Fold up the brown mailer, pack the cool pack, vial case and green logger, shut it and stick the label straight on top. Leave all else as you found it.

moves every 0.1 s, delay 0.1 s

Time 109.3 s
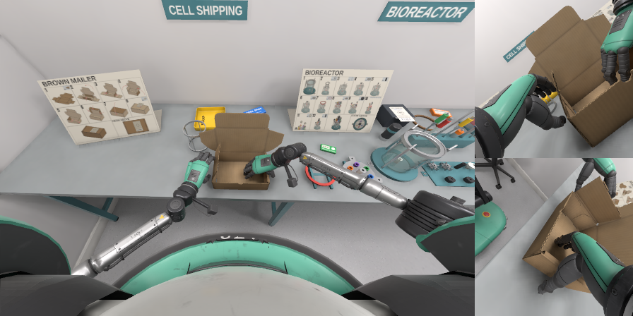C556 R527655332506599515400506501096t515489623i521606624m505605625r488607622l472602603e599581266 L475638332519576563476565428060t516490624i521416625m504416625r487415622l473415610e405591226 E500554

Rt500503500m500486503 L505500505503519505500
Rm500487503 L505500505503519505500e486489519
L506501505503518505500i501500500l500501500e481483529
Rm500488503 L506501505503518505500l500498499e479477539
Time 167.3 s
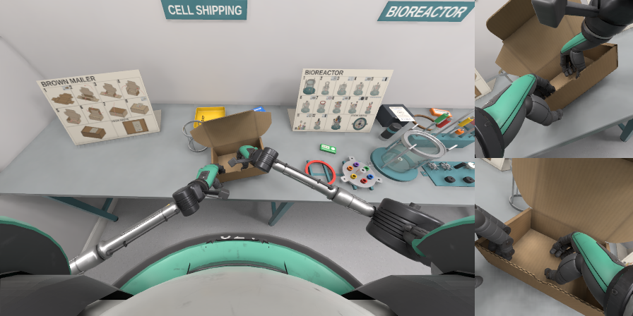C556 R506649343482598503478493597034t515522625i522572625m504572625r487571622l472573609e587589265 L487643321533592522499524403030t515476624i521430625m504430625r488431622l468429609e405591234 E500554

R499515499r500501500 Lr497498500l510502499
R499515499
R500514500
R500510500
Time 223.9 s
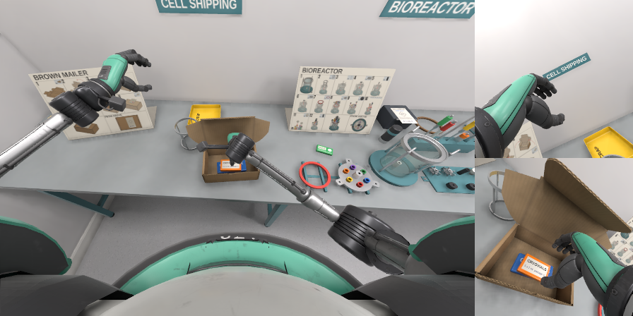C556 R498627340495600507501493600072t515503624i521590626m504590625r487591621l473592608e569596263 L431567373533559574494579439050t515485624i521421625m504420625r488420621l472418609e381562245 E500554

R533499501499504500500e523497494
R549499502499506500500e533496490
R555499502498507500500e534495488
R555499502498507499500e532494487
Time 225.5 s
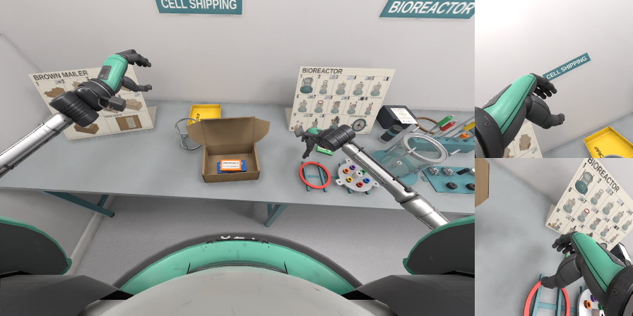C556 R576633353496600505521496598072t515503624i521590626m504590625r487591621l473592608e609581248 L431567373533559574494579439050t515485624i521421625m504420625r488420621l472418609e381562245 E500554

R549505519501507500500
R549500518500511500500
R550496517498514499500
R538496513498512499500
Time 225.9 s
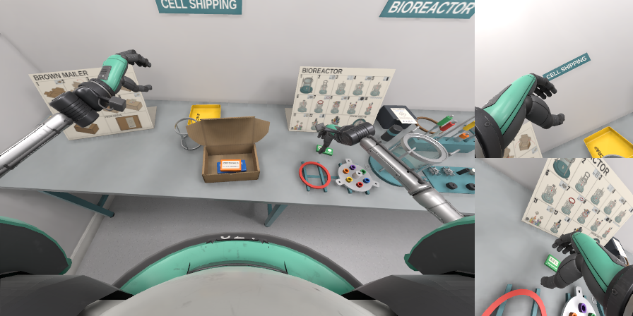C556 R600636362496600506532495595072t515503624i521590626m504590625r487591621l473592608e610578253 L431567373533559574494579439050t515485624i521421625m504420625r488420621l472418609e381562245 E500554

R518498506499507499500
R504499501
hold
hold
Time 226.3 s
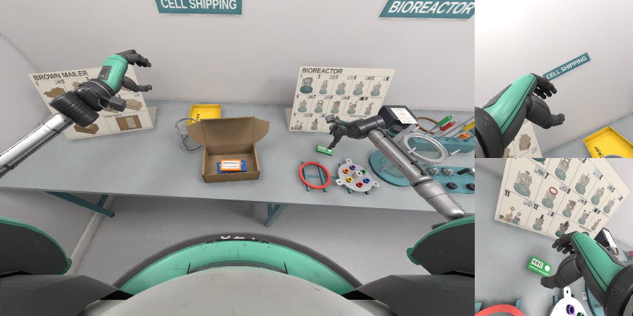C556 R608635364498600505541496591072t515503624i521590626m504590625r487591621l473592608e609578255 L431567373533559574494579439050t515485624i521421625m504420625r488420621l472418609e381562245 E500554

R503515501
R506529501
R505533501
R504529501501501500500
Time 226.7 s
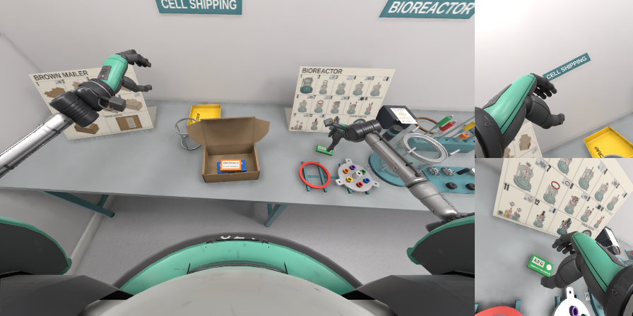C556 R609641364498600505541497591072t515503624i521590626m504590625r487591621l473592608e607579256 L431567373533559574494579439050t515485624i521421625m504420625r488420621l472418609e381562245 E500554

R502524501
R500518501
R500509500
R500503500
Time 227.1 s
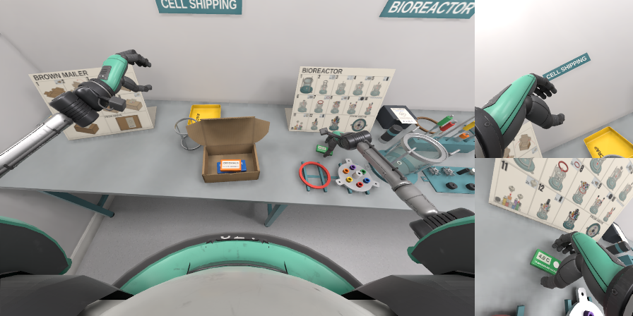C556 R610652365498600505541496591072t515503624i521590626m504590625r487591621l473592608e603582257 L431567373533559574494579439050t515485624i521421625m504420625r488420621l472418609e381562245 E500554

hold
hold
Rt499500500
hold
hold
R500501499
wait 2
R501501500
hold
Rt499504500i500496500m500495500r500495500l500493501
hold
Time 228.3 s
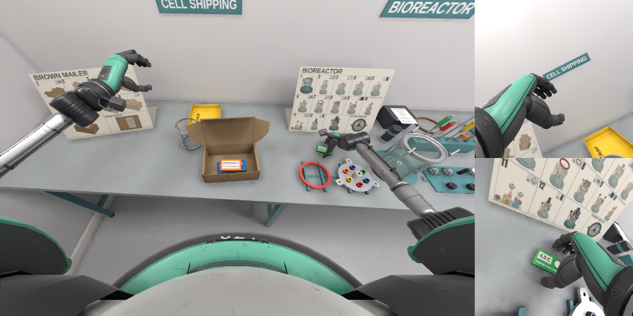C556 R610653365498600505541496591072t515503624i521590626m504590625r487591621l473592608e603582258 L431567373533559574494579439050t515485624i521421625m504420625r488420621l472418609e382562245 E500554

Ri500496500m500495500r500495500l500494501
Rt500505500i500495500m500495500r500495500l500495500
Rt500505500m500495500r500495500l500495500
Rt500505500i500495500m500495500r500495500
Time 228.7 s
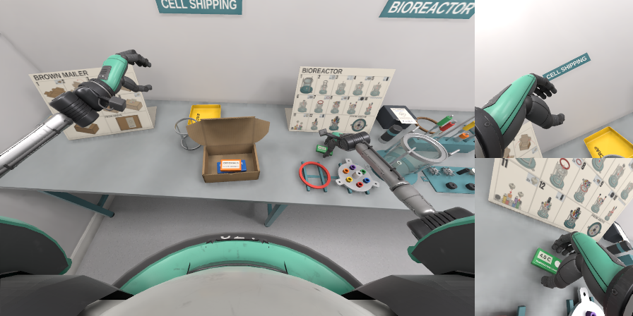C556 R610653365498600505541496591065t515505624i521586626m504584625r487585621l473584609e603583258 L431567373533559574494579439050t515485624i521421625m504420625r488420621l472418609e382562245 E500554

Rt500505500i500495500m500495500r500495500l500496500
Rt500505500i500495500m499495500r500495500l500496500
Rt500506500i500495500m499495500r500495500l500495500
Rt500506500i500495500m500495500r500495500l500496500
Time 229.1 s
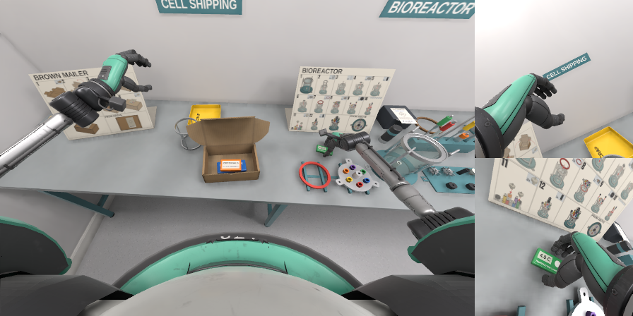C556 R610653365498600505541496591055t515508624i521579626m504578625r487578622l473578609e603582258 L431567373533559574494579439050t515485624i521421625m504420625r488420621l472418609e382562245 E500554

Rt500506500i500495500m500495500r500495500l500495500
Rt500506500i500494500m500495500r500495500l500495500
Rt500506500i500494500m500495500r500495500l500495500
Rt500506500i500494500m500495500r500495500l500495500
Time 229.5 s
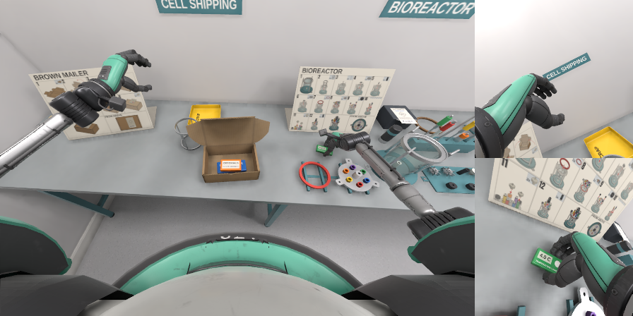C556 R610653365498600505541496591044t515513624i521573626m504571625r487572622l473572609e603582258 L431567373533559574494579439050t515485624i521421625m504420625r488420621l472418609e382562245 E500554

Rt500506500i500494500m500495500r500495500l500495500
Rt500501500i500494500m500499500r500495500l500495500
Rt500502500i500499500m500499500r500494500l500496500
Rt500507499i500498499m500499499r500499500
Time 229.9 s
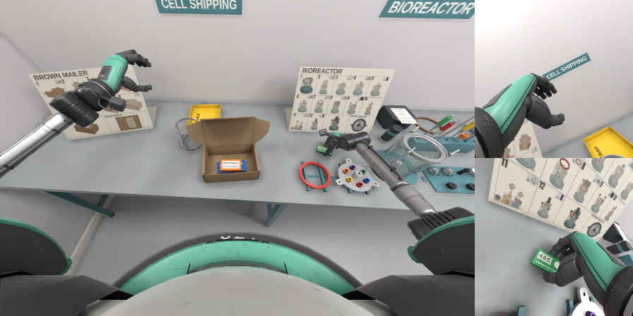C556 R610652365498600505541496591037t515515625i521567626m504567626r487567622l473566609e603582258 L431567373533559574494579439050t515485624i521421625m504420625r488420621l472418609e381562245 E500554

Rt500513498i500496498m500497499r500499500
Rt500516498i500494498r500498499
Rt500514498
R500501500t500514498i500493499m500496499l500499500
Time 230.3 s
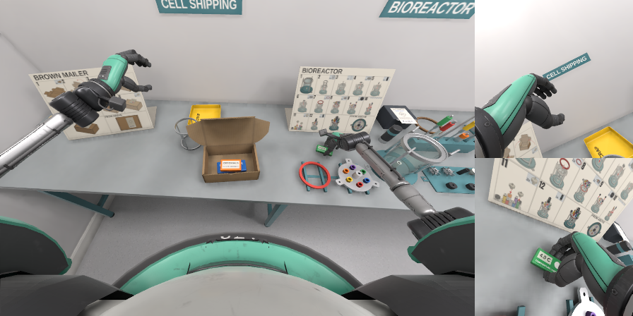C556 R610653365498600505541496591036t515516624i521567625m504567625r487567622l473564609e603582258 L431567373533559574494579439050t515485624i521421625m504420625r488420621l472418609e381562245 E500554

hold
Rr501498499
hold
R499493499
R497479498
R492467497500499500500e515491491
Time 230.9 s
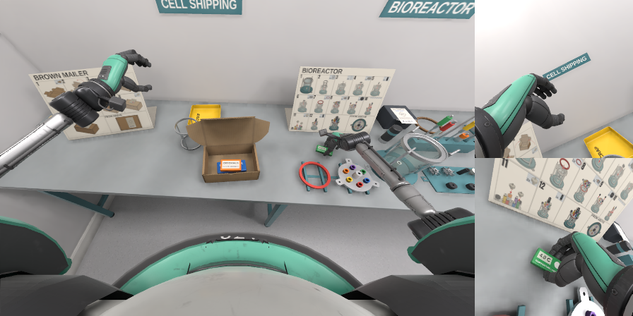C556 R610652365498600505541496591036t516516624i521567626m504567625r488566622l473563609e603582257 L431567373533559574494579439050t515485624i521421625m504420625r488420621l472418609e381562245 E500554

R484461492500498500500e517489489
R472470488500495500500
R459484487500490501500
R451495485499488501500
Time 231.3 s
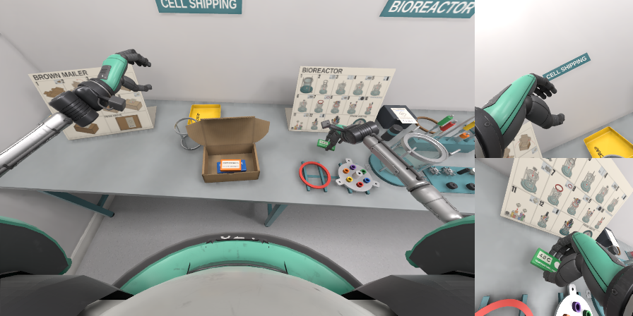C556 R603637362498600506538495592036t516516624i521567626m504567625r488566622l473563609e609579252 L431567373533559574494579439050t515485624i521421625m504420625r488420621l472418609e381562245 E500554

R451493483499490500500
R452489481500492500500
R453487480500493501500
R453487480500494501500
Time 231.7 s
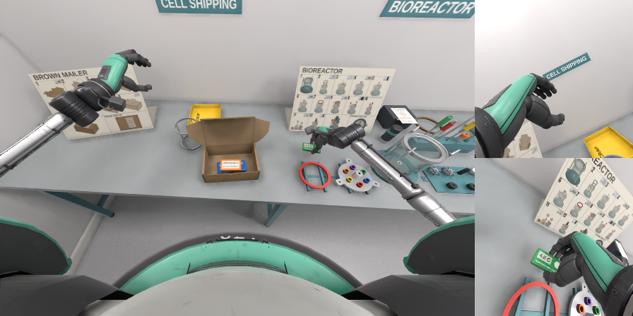C556 R582634354497600505524496597036t516516624i521567626m504567625r488566622l473563609e609580248 L431567373533559574494579439050t515485624i521421625m504420625r488420621l472418609e381562245 E500554

R453487480500494500500
R453487480499493500500e495505501
R453487480499493500500e494505503
R453490484500494500500
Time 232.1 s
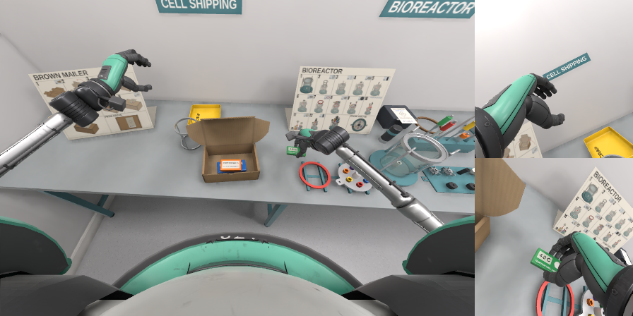C556 R562628346497600505515496599035t516516624i521567626m504567625r488566622l473563609e607583247 L431567373533559574494579439050t515485624i521421625m504420625r488420621l472418609e381562245 E500554

R451494491500495501500
R449499496499496501500
R447501499499496500500
R447502500500496500500
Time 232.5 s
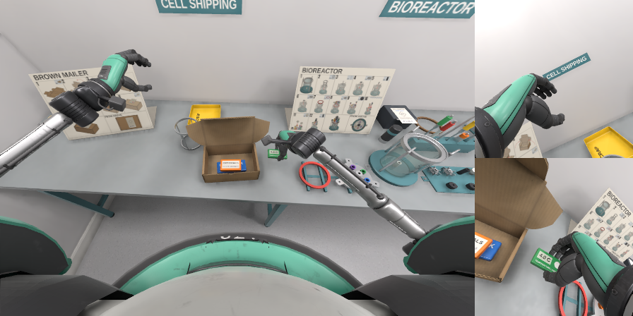C556 R541626341496600504507496600035t516516624i521567626m504567625r488566622l473563609e599589251 L431567373533559574494579439050t515485624i521421625m504420625r488420621l472418609e381562245 E500554

R447502500500496500500
R448502500500496501500
R448502500500496501500e467506517
R448502500500496500500
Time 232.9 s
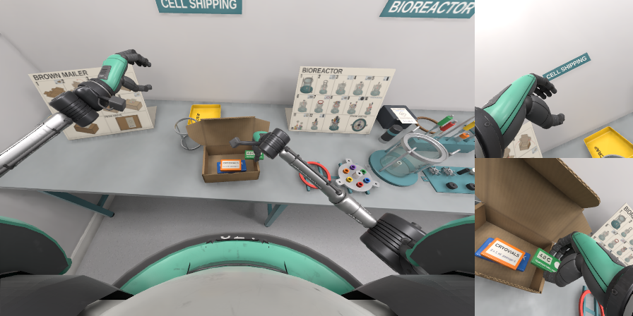C556 R518627341496600504501496600035t516516624i521567626m504567625r488566622l473563609e583594258 L431567373533559574494579439050t515485624i521421625m504420625r488420621l472418609e381562245 E500554

R448502500501496500500
R459502500501497500500t499514498i499493498m501496499r500499500
R480501500
hold
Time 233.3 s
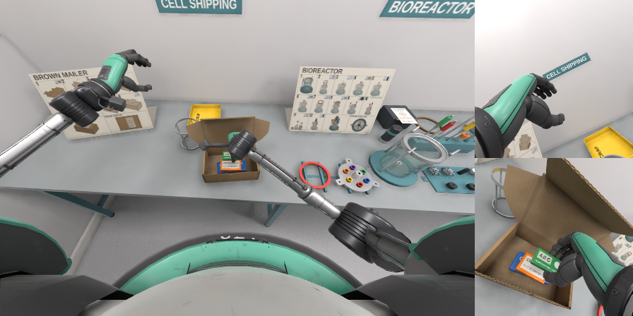C556 R497628341496600504496496600035t515516624i521567626m504567625r488567622l473563609e569596264 L431567373533559574494579439050t515485624i521421625m504420625r488420621l472418609e382562245 E500554

hold
hold
hold
R500513500
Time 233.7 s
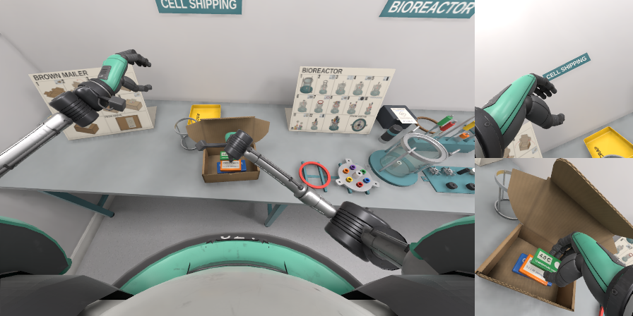C556 R496628341496600504496496600035t515516624i521566626m504567625r488567622l473563609e568596265 L431567373533559574494579439050t515485624i521421625m504420625r488420621l472418609e381562245 E500554

R500527500
R500530499
R500525499
R500519499
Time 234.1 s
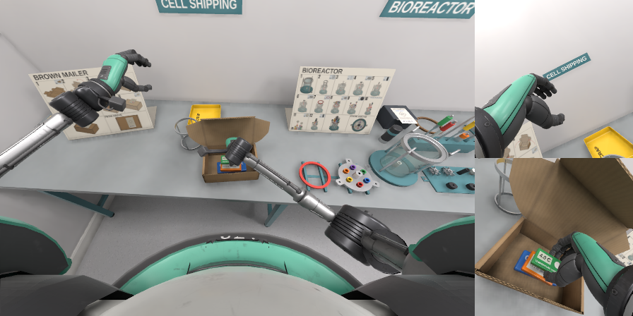C556 R496638341496600504496496600035t515516624i521566626m504567625r488567622l473563609e567597262 L431567373533559574494579439050t515485624i521421625m504420625r488420621l472418609e381562245 E500554

R500513500
R500506500
hold
hold
